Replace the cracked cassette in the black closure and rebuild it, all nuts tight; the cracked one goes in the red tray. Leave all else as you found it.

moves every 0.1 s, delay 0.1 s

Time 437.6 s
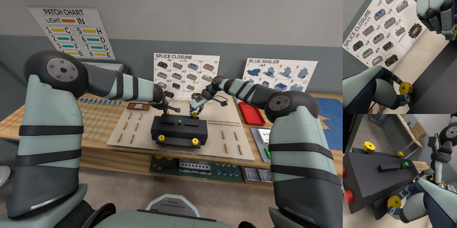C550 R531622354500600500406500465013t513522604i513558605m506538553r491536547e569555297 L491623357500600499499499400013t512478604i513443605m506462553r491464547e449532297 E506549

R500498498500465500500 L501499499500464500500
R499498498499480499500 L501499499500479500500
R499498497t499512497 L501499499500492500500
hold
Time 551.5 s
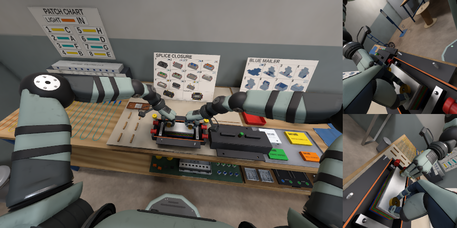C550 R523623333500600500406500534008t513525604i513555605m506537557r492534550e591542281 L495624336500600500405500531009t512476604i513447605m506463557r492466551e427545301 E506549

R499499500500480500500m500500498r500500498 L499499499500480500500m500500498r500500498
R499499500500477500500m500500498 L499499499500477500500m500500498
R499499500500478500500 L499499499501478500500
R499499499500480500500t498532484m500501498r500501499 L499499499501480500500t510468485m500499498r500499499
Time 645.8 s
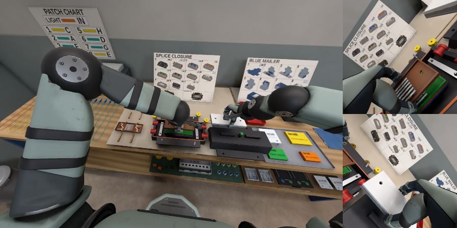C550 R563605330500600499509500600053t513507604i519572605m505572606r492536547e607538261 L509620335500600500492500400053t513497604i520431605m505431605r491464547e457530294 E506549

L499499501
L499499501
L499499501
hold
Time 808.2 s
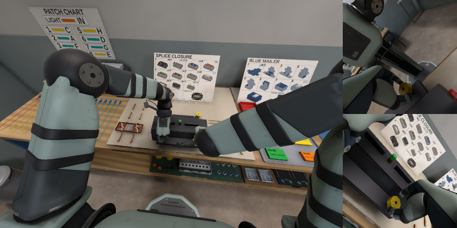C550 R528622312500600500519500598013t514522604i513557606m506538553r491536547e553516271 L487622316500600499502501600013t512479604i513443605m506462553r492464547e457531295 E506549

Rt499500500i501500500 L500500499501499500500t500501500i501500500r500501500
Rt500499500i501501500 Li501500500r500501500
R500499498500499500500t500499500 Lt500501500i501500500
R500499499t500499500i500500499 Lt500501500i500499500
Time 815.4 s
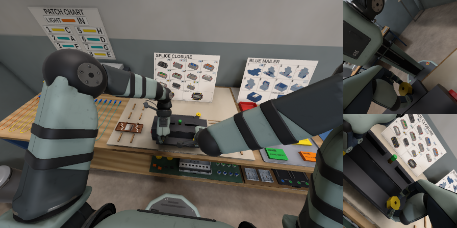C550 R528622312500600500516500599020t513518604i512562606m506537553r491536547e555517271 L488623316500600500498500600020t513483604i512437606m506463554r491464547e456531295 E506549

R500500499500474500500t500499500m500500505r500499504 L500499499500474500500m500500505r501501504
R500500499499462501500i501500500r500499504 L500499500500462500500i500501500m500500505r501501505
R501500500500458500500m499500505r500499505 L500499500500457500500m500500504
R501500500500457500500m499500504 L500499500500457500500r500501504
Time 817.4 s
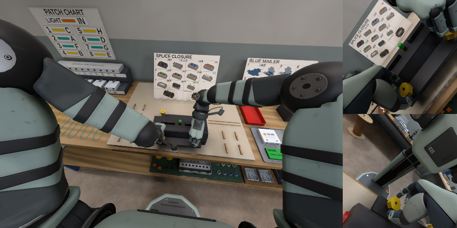C550 R527622313500600500475500403021t512516604i513563606m505537562r491533555e560532286 L487623316499600500491500400021t513484604i512437606m505463562r492466556e448518283 E506549

R499499499500494500500
hold
hold
R500500498t500502500i499497499 Lt500498501i500504500
Rt500504500i499494499 Lt500496501i500506500
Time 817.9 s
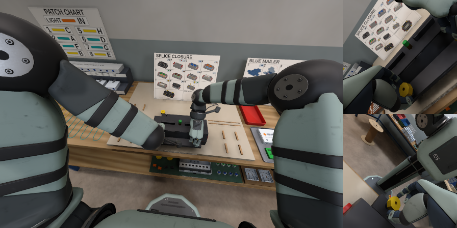C550 R527622313500600500485500401021t512516604i513563606m505537562r491533555e554531286 L487623316500600500501500400021t513484604i512437606m505463562r492466556e454517282 E506549

R499501499t500504500i500495500 Lt500495500i500506500
Rt500504500i500496500 Lt499494500i500506500
R499500499500501500500t500499500i500496500 L500500498500501500500t499494500i500502500
Rt500499500i500499500 Lt500497499i501505499
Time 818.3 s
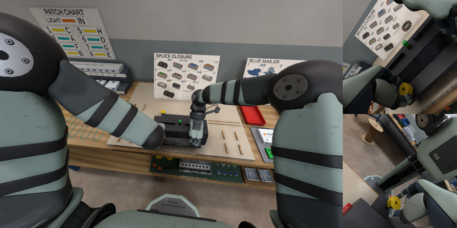C550 R527623313500600500484500401015t513520604i513558605m505537562r491533555e554531286 L487623316500600500501500400015t513480605i512442606m506463562r492466556e454517282 E506549

R500500499501503500500t500505499i501495499 L499499499500503500500t501492498i502511497m500500498r500500498
R500500499501507500500t501511497i502490497m500500497r500500498 L499499499500507500500t501488496i502517495m500500497
R500500499500520500500t501514497i502486496 L499499499500520500500t501486496i502517495r500500497
R500500499500534500500r500500497 L499499499501534500500t500485496m500500497
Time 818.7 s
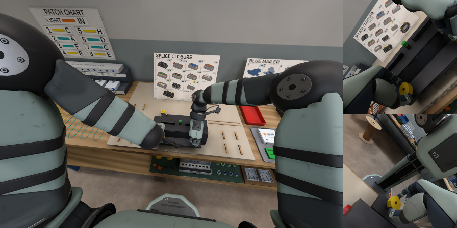C550 R527623313500600500479500402014t513521604i513557605m505537561r491533555e556531286 L487623316500600500495500400013t513479605i513443606m506463561r492466554e452517282 E506549

R500499499500542500500m500500497e556512496 L499499500501541500500t500486496i503517495r500500498e423524514
R500499499500543500500r500500498 L499499500501542500500m500500497r500500498
R500500499500544500500t503513497m500500497r500500498 L499499500500544501500r500500498
R500500499500546500500r500500498 L499499500500546501500
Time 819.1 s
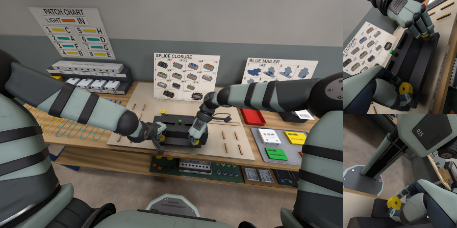C550 R527623313500600500426500433013t511521604i513556605m505537557r491534551e582535282 L487623316500600500439500421012t514478604i513444606m506463557r492466551e419528286 E506549

R501499499500548500500m500500498r500501498 L499499500500548500500m500500498r500500498
R501499499500549500500 L499499500500550500500e480523505
R501500498500551500500m500500498r500501498 L499499500500551500500
R500500498500551500500 L499499499500551500500t498487497m500500498r500499498
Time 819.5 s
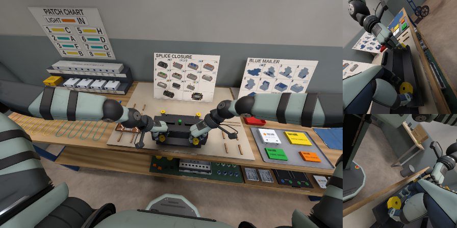C550 R527622313501600500401501487013t512521604i513556605m505537555r491534549e594537276 L488623316500600500405500470012t515478604i513443606m506463555r492466549e410536287 E506549

R500499498500550500500e511498487 L499500499500551500500
R500499498500550500500t504513497m500501499r500501499 L499500499500552501500
R500499498501549500500 L499500499500550501500
R500499498501547499500 L500500499500547501500t498487496m500499499r499499499
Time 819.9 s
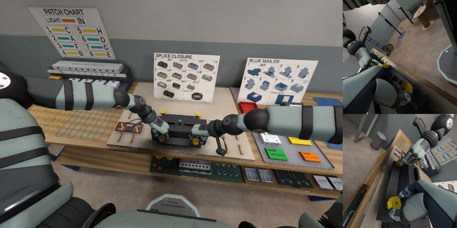C550 R527622313500600500423500564013t512522604i513557605m505537553r491535547e597534269 L487623316500600501413500550012t514478605i513443606m506463553r492465547e422536294 E506549

R499499498500545499500 L499500499499545501500
R499499498500543499500 L499500499500544501500
R499499498500542500500 L500500499500543501500
R499498498500540499500 L500500498500540501500
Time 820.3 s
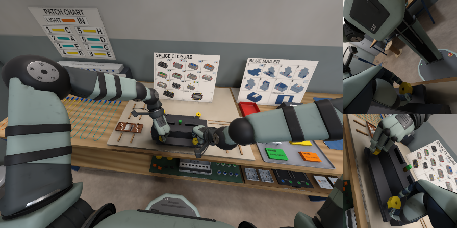C550 R528623313500600500469500595013t512522604i513557605m505538553r491536547e580524272 L487623316501600500453500589013t513478604i513443606m506462553r491464547e437533297 E506549

R499498498500536499500 L500500498500535501500
R499498498501523499500 L500499499500523501500
R499498498501510499500
hold
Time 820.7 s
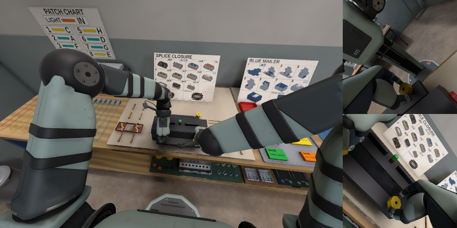C550 R528623312499600500518500598013t513522604i513557605m505538553r491536547e555517272 L488622316500600499501501600013t513479604i513444606m506462552r491464546e457531295 E506549

L500500499501500500500
hold
hold
R500499499500500500500
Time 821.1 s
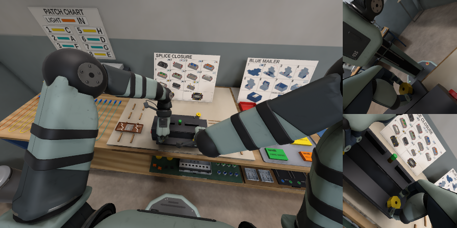C550 R528623312500600500519500598013t513522604i513557605m505538553r491536547e554517272 L488622316500600500501500600013t513479604i513444606m506462552r491464546e457530295 E506549

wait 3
Rt503511497 Lt500487497i502516495
Rt501505499i500494499 Lt500494499i501508498
R499498499t499500500i500501500 Lt500501500i501500500
R499498499500499500500t500499500 Li500499500
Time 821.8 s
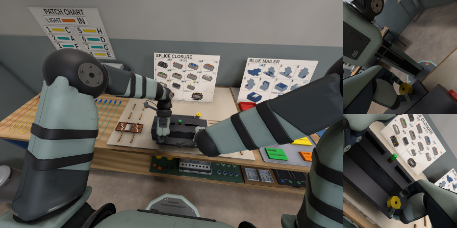C550 R528623312500600500519500598014t513521604i513558605m505538553r491536547e554517272 L488622316500600500501500600014t513479605i513443606m506462552r491464546e457531295 E506549

hold
Rt500499500i500501500 L500500499500499500500t500501500i500499500
R500500499500499500500t500499500
R500500499500497500500t500497500i500503500 L500499499500497500500t500505500i501495500m500500501r500500501
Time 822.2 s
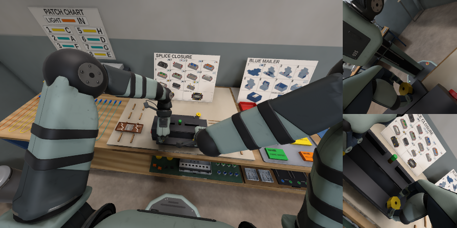C550 R528622312500600500518500598016t513520604i513560605m505538553r491536547e555517272 L488623316500600500500500600016t513481604i513441606m506462552r491464546e457531295 E506549

R500500499500493500500i500502500 L500499499500493500500m500501504r500501504
R500500499500480500500m500499503r500499502 L500499499500480500500t500502500i500497500m500502506
R500500499499466500500m500500505r500499504 L499499499500466500500m500501506r500501505
R501500499500459500500t500499500m500500505r500499504 L499499500500459500500i499501499m500500505r501501505
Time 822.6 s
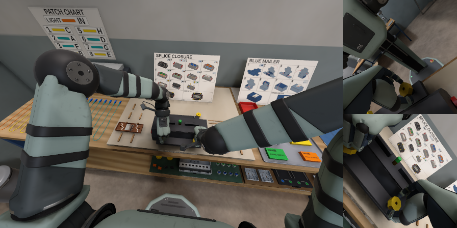C550 R528622312500600500497500600020t513517604i513562605m505537554r491535548e561518272 L488623316500600500480500598021t513484604i513437606m506464557r491465550e452531296 E506549

R500500499500458500500i500501500m500500505r500499505 L500499500500458500500m500500504
R500500499500456500500m500499504r500499504 L500499499500456500500r500500503
R500500499500453500500m500499504r500500503e554535492 L499499499500453499500
R500500499501451500500r500500502 L498499500500452499500r500500501
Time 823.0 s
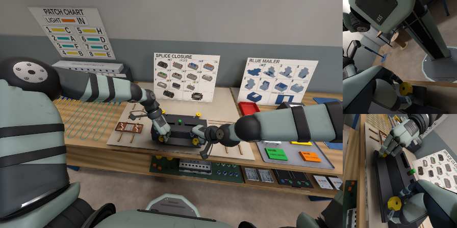C550 R527623312500600499440500580020t512517604i513562605m505537561r491534554e589528270 L488623316499600500427500568020t513484604i512438605m506464562r492466555e430534296 E506549

R499499500501450500500 L498499500500451499500e458508486
R499499500500449500500 L498499500500450500500
R499500499500449500500 L499499499500450500500
R500500499500449500500 L499499499500450500500
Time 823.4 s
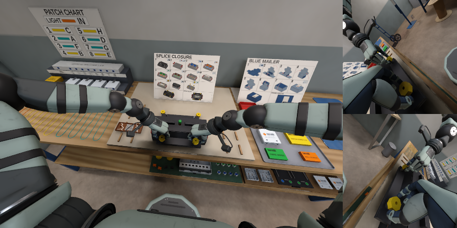C550 R527623313500600500402500521020t512517604i513563605m505536562r491534555e599537271 L487623316500600500400500503020t513484604i512438605m506464562r492466556e413537290 E506549

R500500499500449500500 L500499499501449499500
R500500499500451500500 L500499499501451499500
R500500498500453500500 L501498499500454499500e533478500
R499499498500456500500 L501498499500456500500
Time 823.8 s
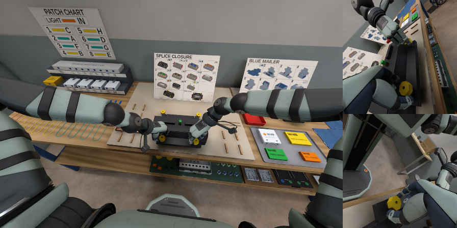C550 R527623313500600500413500451020t512517604i513563605m505536562r491534555e588536280 L487623316500600500422500437020t513484604i512438605m506464562r492466556e413532286 E506549

R500499498500457500500 L501499499500457500500
R500499499500458500500 L502499498500457499500
R500499499500461500500 L502499498500460499500
R500499498500465500500 L501500498500465500500
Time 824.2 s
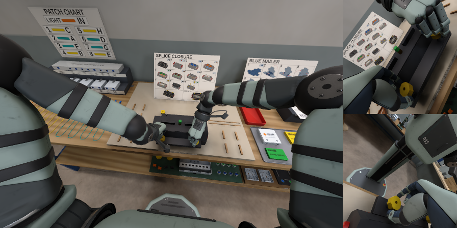C550 R527623313500600500458500409020t512517604i513563605m505536562r491534555e567533286 L487623316500600499473499404020t513484604i512438605m506464562r492466556e438520284 E506549

R500500498500477500500 L500500499501477500500
L500500499501490499500
hold
L500500499
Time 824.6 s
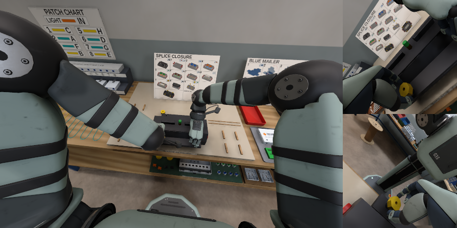C550 R527623313500600500483500401020t512517604i513563605m505536562r491534555e554531286 L487623316500600501500501400020t513484604i512438605m506464562r492466556e455517281 E506549

Rt500501500i500499500 Lt499499500
R500499499t500504500i500495500 Lt499496500i500503500
Rt500505500 Lt499495500i500504500
Ri500495500 Lt500495500
R500499498500501500500t500504500i500494500 Lt500496500i500504500
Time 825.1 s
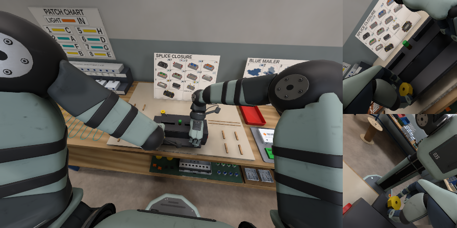C550 R527623313500600500483500401015t513520604i513559606m505536562r491534555e554531286 L487623316500600500500500400015t512480605i512441605m506464562r492466556e455517281 E506549

Rt500502499i500497499 L500499499500501500500t500501500i500504500
R500499499500501500500t501507498i501492498m500500498r500500499 Lt500498499i500501500
R500500499500502500500t502513496i502488496m500500497r500500497 L500500499500502500500t501492498i501505499m500500499r500500499
R500499499500505500500t502514496i502487496 L500500498500505500500t502486497i502510498m500500497r500500497
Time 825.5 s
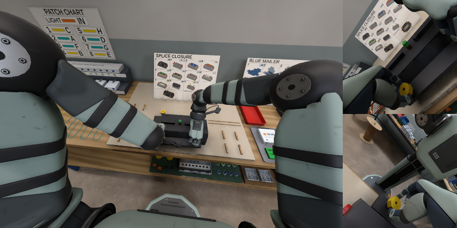C550 R527623312500600500482500402013t513521604i513557605m505536561r491534555e555531286 L487623316500600500499500400014t512480604i512442605m506464562r492466556e454517281 E506549

R500499499500517500500t501514497i501486496m500500497 L500499499500517501500t501485496i502513496
R500499499500532500500i501487496m500500497r500500498 L500499500500531501500m500500497e443513515
R500499499500540500500r500500498e555510495 L500499500500540500500i502514496m500500497r500500498
R500500499500542500500m500500497r500500498 L499499500500542500500t501486496r500500498
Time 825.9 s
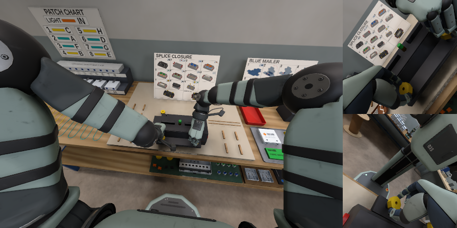C550 R527623313500600500452500412013t512521604i512556605m505536557r491534552e570533285 L487623316500600499468499405012t513478604i512443605m506464558r492466553e434521285 E506549

R500500499500543500500r500501498 L499499500501543500500m500500497r500500498
R501499499500545500500 L499499500501546500500
R501499499500548500500t503514496m500500498r500501498 L499499500500548500500m500500497r500500498
R500499499500550500500 L500499500500550501500
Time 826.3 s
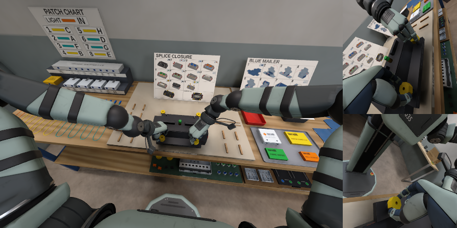C550 R527623313500600500409500459012t511522604i512557605m505536555r491535549e590537278 L487623316500600500418500443012t514478604i513443605m506464555r492466550e411534286 E506549

R501500499500550500500e531506478 L500499500501551501500
R501499498500550500500m500501499r500501498 L500499499500552500500t498487496m500499499r500499498
R500499498500550500500 L500500499500552500500
R500499498500550500500 L500500499500551501500
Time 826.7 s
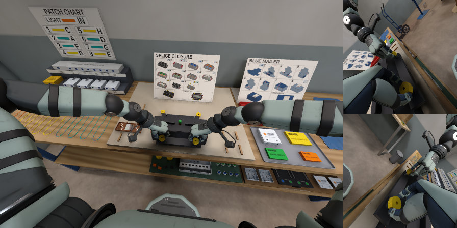C550 R527622313500600500402500521012t512522604i512557605m505537553r491535548e599538271 L487622316500600500400500503012t514477604i513442605m506463553r492466549e411537289 E506549

R500499498500550500500 L500499499500550501500
R500499498500548499500e470477507 L500499498500548501500t498487497r500499499
R500499498501545499500 L500500498500546501500
R500498498501543499500 L500500498500545501500
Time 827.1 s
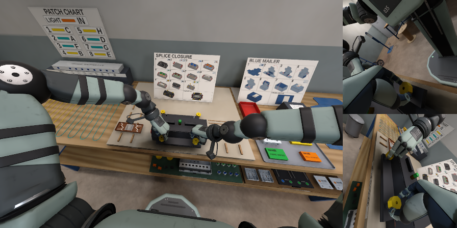C550 R528623312500600499446500584013t512522604i512558605m505537553r491536547e589528271 L487622316501600500432500573012t513477604i513442605m506463553r492464547e431534296 E506549

R499498498500542499500 L500500498500543501500
R499498499500535499500 L501500498500535501500
R500498499501523499500 L500500498500522501500
R500498499501514499500 L500500498501514501500
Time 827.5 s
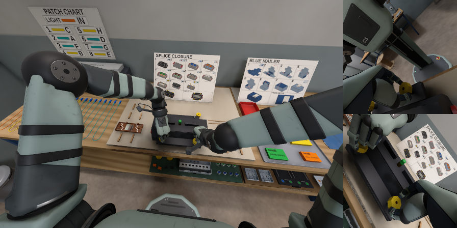C550 R528623312500600500497500600013t512522604i512558605m505537553r491536546e564519273 L488622316500600499480501598012t513477604i513442605m506463553r492464547e450532296 E506549

R500498499500511500500 L500500498501511500500
R500498499500511500500 L500500498500511500500
R500498499500511500500t501512497i502485496 L500500498500511500500
R500498499500508499500 L500500498500508500500
